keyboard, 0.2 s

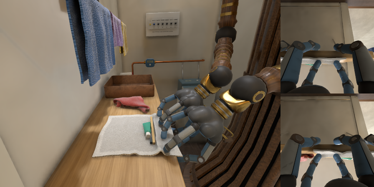R 103 345 535, -71 70 2, -51 -50 -70, 65, tips 0 -41 178, 40 0 177, 0 43 178, -42 0 178. L 100 346 382, -71 70 1, 49 51 -71, 64, tips 0 41 179, 43 0 178, 0 -43 179, -45 0 179. Base. Camera 1202, -1 36 93, 100 3 0

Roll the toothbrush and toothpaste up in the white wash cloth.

R> d1 r2 x6 thumb 0 2 0 index -2 0 1 middle 0 -2 0 ring 1 0 1 L> d2 r2 x9 thumb 0 -2 0 index -2 0 0 middle 0 2 -1 ring 5 0 0
